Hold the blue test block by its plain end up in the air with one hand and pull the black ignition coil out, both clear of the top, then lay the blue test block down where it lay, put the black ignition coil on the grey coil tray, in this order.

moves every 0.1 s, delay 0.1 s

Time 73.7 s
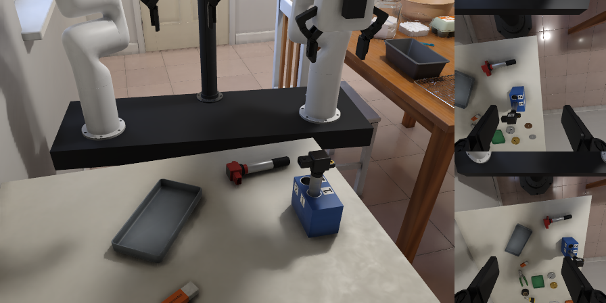C535 R481561435500600500599500513089e407519508 L553578437500600500599500513089e579521540

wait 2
Re504500504
hold
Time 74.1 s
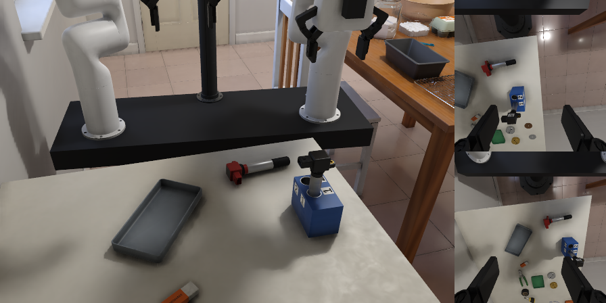C535 R481561435500600500599500513089e408519509 L553578437500600500599500513089e579521540

Re506500506
R501501500499502500471 L500501498500497500500
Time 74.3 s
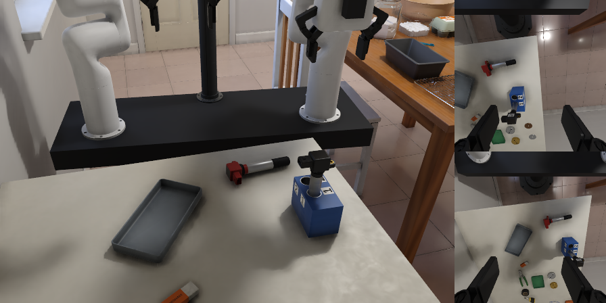C535 R481562435500600500599500513089e409519510 L553578437500600500599500513089e579521540

R503502500497506499500 L500502495501493500500
R506505499495513496500 L498505489501484500500
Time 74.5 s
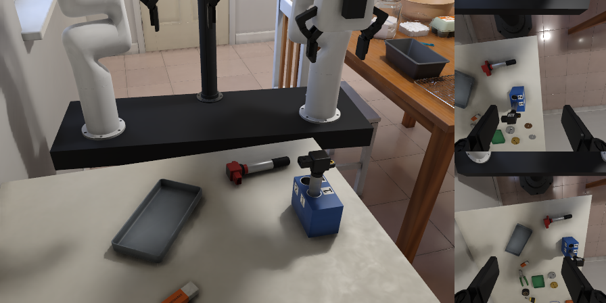C535 R481562435500600499599500511087e409519511 L553578436500600500599500516089e579520539

R510508498491521493500 L497508482502474500500
R515511499489528490500e492503525 L498511476503465500500
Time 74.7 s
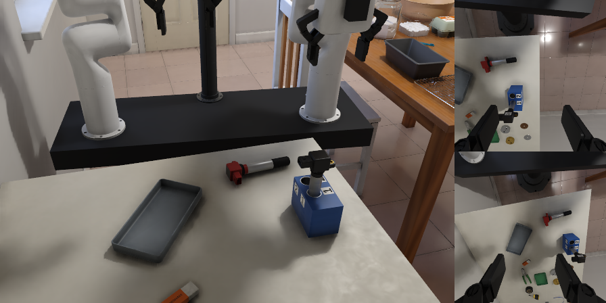C535 R482562435502600496600498503065e408519512 L553579434500600501597500524089e578520537

R518512499487534487500 L498513470503457499500
R519513497487537484500 L497514468503454499500
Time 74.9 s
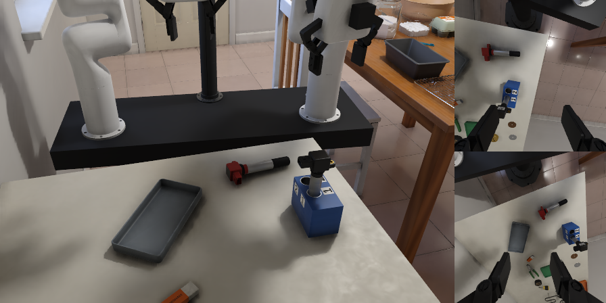C535 R486565434508599485597489479060e406520520 L552581428499600504584499554089e574519528

R519514498487537481500 L496514467503453498500
R519514498488536479500 L497514468504453498500
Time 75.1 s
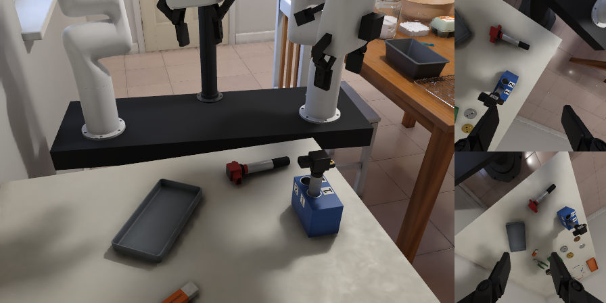C535 R490568434514595473586475455060e405521525 L551584421499600506562496579089e571520521

R519514499489536476500 L496514467504452497500
R519513497490534474500 L497515468504453496500
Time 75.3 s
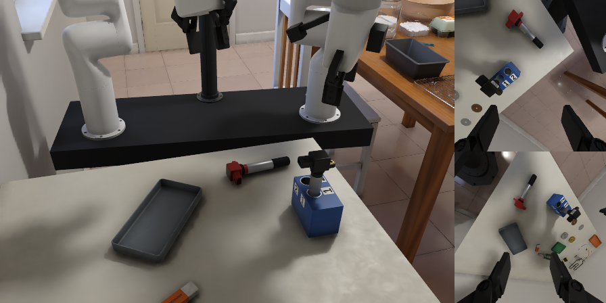C535 R494571433519590462567459438060e404523531 L550587414498600509531492595089e569521512

R519514498491533472500 L497514467503452496500
R519513498492531470500e514512529 L497514468503453496500
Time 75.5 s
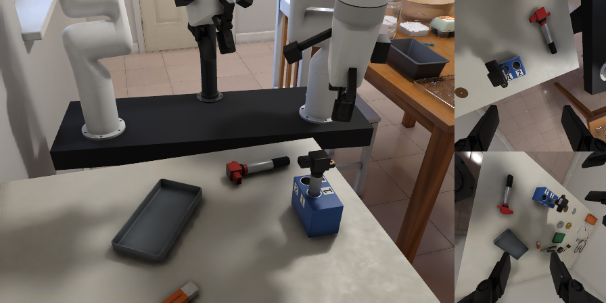C535 R497573433524585453548448429060e405524533 L550590409498599511505490599089e568522508

R519513499493529468500e520514529 L497515467504453495500
R519513498494527466500 L496515468505454494500
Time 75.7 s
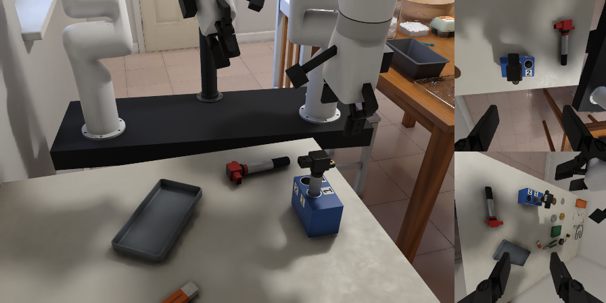C535 R502576432530575441511435424060e410528542 L549593401497599513463487592089e564527496

R519513498495526464500 L496515467504453493500
R519513498496523463500 L496515469504454493500
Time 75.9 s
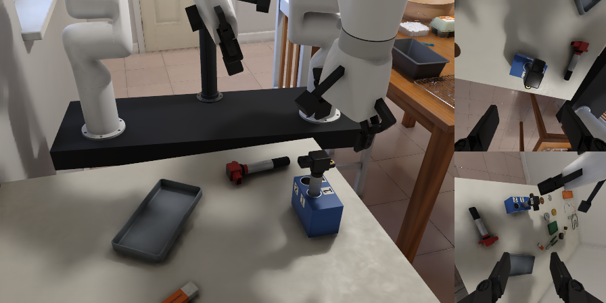C535 R505578432533567434488433426060e413529544 L549596396497599515440486579089e563529492

R519513499497521462500 L497517471505455493500
R518514499497519461500 L498525476507458493500
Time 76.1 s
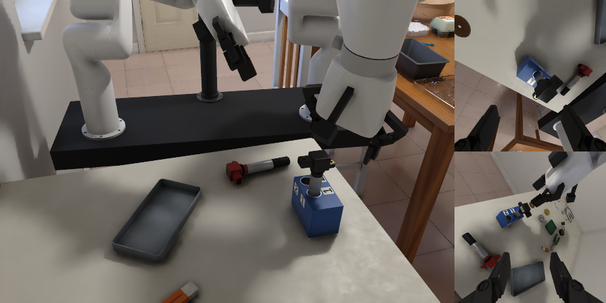C535 R510582432538554425453441434060e424535551 L548599388497598518413488547089e560538480

R519513499497517459500 L498533484509461493500
R517512498498513461500 L497539493511468494500
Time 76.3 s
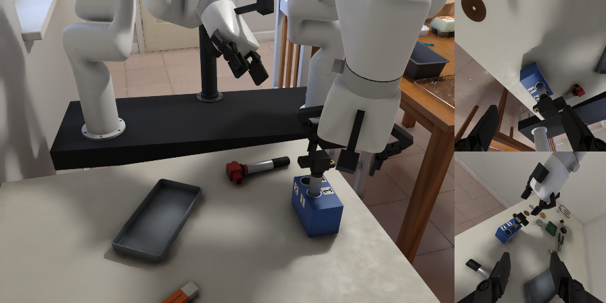C535 R513584432540545420435453441060e428538553 L547603384496598521404491525089e560542476

R516512499499510464500 L498542500512474495500
R512508499499507472500 L499536503510482496500
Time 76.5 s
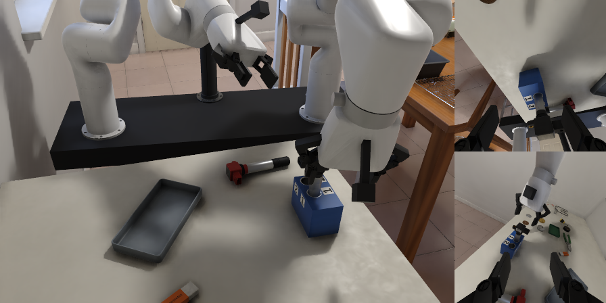C535 R517586431542532415418473449060e438545555 L547611382495596527400494500089e559549470

R509506500499504481500 L499526504507488497500
R504503499499502489500 L499513502503494498500
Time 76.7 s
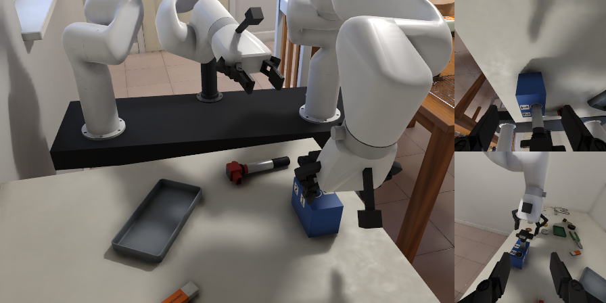C535 R520588431543521412411494455060e446553556 L546621383493593535401499484089e559556465

R503502501499500495500 L500506501501498499500
hold
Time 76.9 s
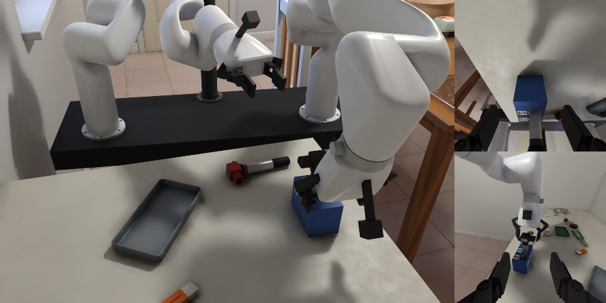C535 R520589431544518412410499455060e447553556 L546622383493593536402500480089e559556465

L500500500
hold
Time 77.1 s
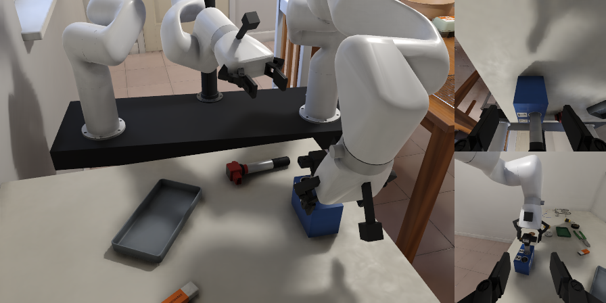C535 R520589431544517412411500455060e448554556 L546623383493593536402500480089e559557465

L500501500501500501500
L500503502
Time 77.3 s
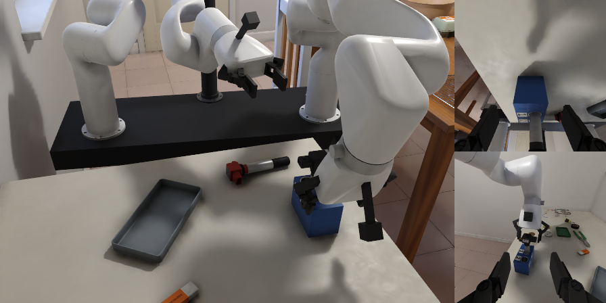C535 R520589431544517412411500455060e448554556 L546623383493593537402500480089e559557465

L500509504502500500500
L498513507503500500500
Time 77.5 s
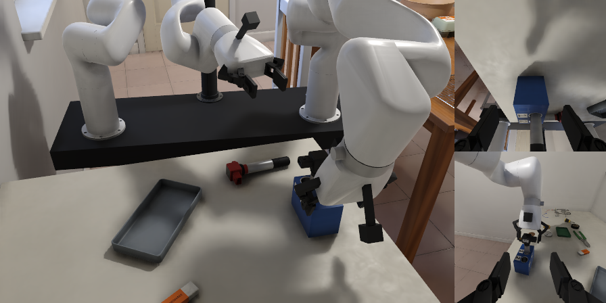C535 R520589431544517412411500455060e448554556 L546625384492592538402500480089e559557465

L497519509505500501500
L499523511506500501500
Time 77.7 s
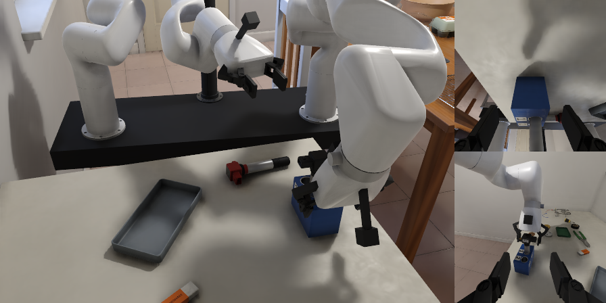C535 R520589431544517412411500455060e448554556 L546627385492591540402500480089e559557464

L499523511506500501500e496509496
L498521510505501502500
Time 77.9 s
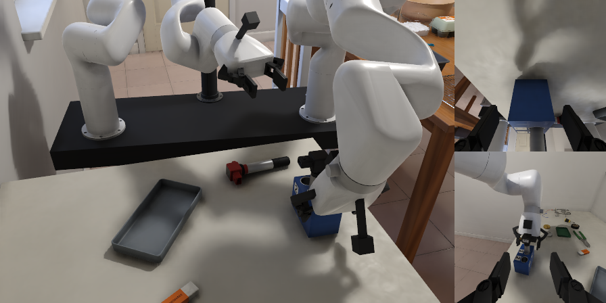C535 R521589431544517412411500455060e448554556 L546633388491589545402500480089e558560463

L498516507504501501500
L499511505503500501500
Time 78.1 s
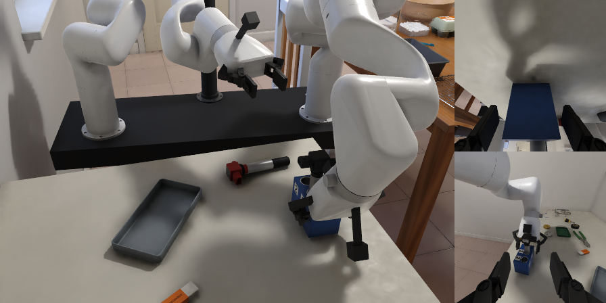C535 R520589431544517412411500455060e448554556 L545636389491588547402500481089e558560463

L499506503
hold
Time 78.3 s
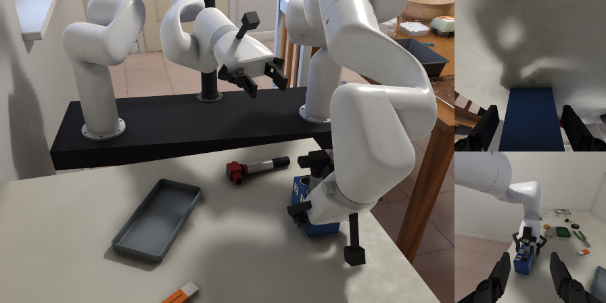C535 R520589431544517412411500455060e448554556 L545638390490587549402500481089e558562462

hold
hold
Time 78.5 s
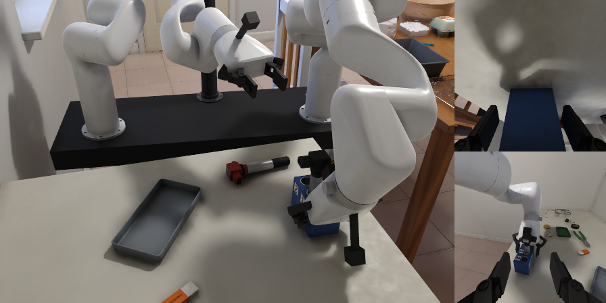C535 R520589431544517412411500455060e448554556 L545639391490587549402500481089e558561462

L500500500500500500460
L500500500500500500460
L500500500500500500460
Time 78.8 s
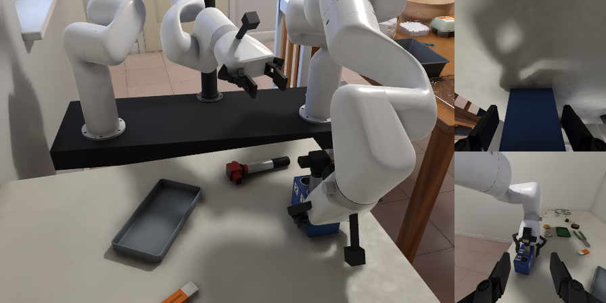C535 R520589431544517412411500455060e448554556 L545638391490587549402500481088e558561462

L500500500500500500460
L500500500500500499460
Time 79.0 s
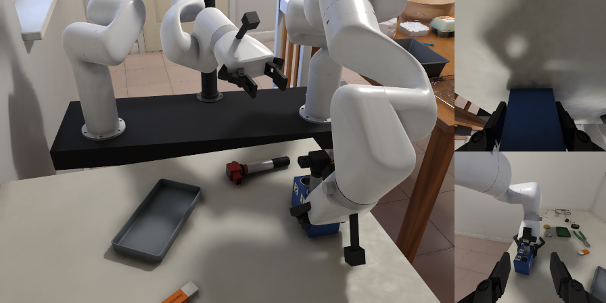C535 R520589431544517412411500455060e448554556 L545638391490587549402500481060e558561462

L500500500500500499490
L500498500500500500490
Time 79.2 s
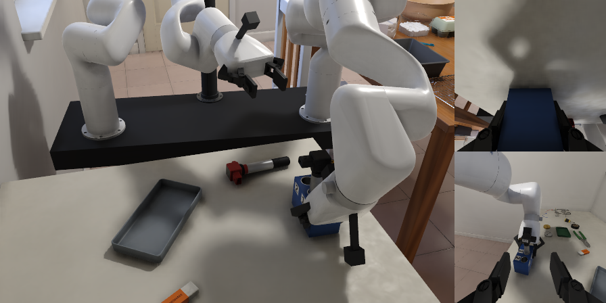C535 R520589431544517412411500455060e448554556 L545638391490587549402500480060e558562462

L501495500500500500490
R502502497 L500489500
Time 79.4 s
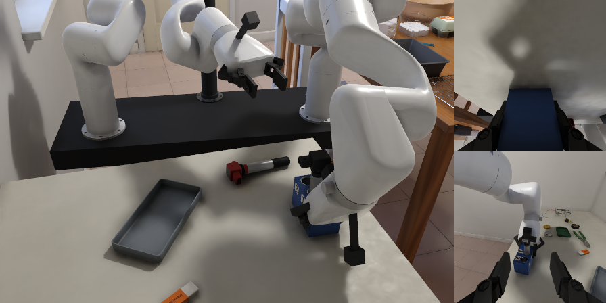C535 R521589431544517412411500455060e448554556 L545638391490587549402500480060e558562462

R504505493 L498480501500499500500
R506510487 L496472503500495500500
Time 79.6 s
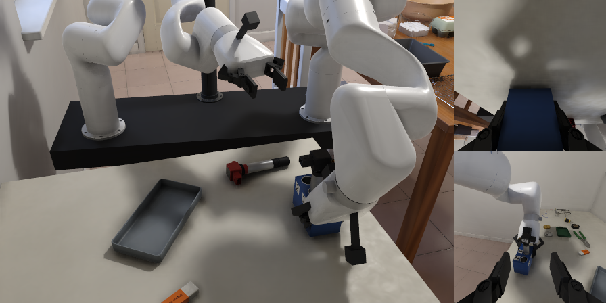C535 R521589431544517412411500455060e448554556 L545638391490587549402500480060e558561463

R509514482 L494468508500491500500
R511517478 L491471512501488500500
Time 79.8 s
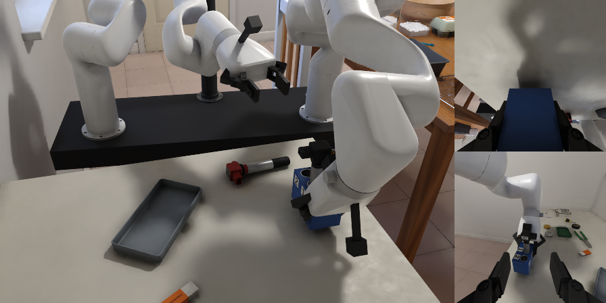C535 R522592427544517412411500455060e454555551 L544631392488587548403500475060e558555466

R511517479 L489475514501486501500
R508514482 L491481513501487501500
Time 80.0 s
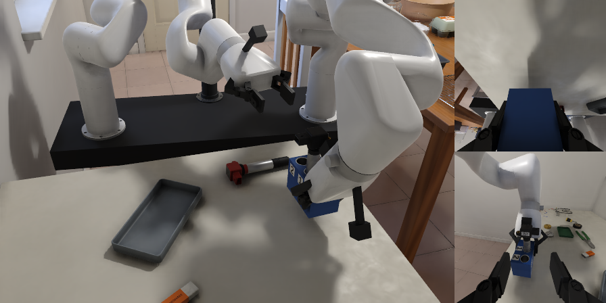C535 R524595424544517412410500455060e457555549 L543626394485587547405500469060e558552468

R506509488 L495486509501491500500
R504506493 L496491505501495500500
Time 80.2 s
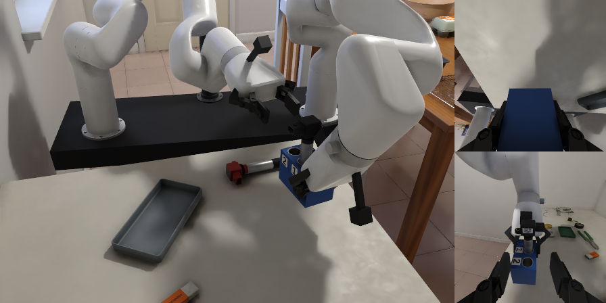C535 R526598419544517412410500455060e462557544 L540622397479587545409500458060e558546473

L498496502
L501498501501499501500
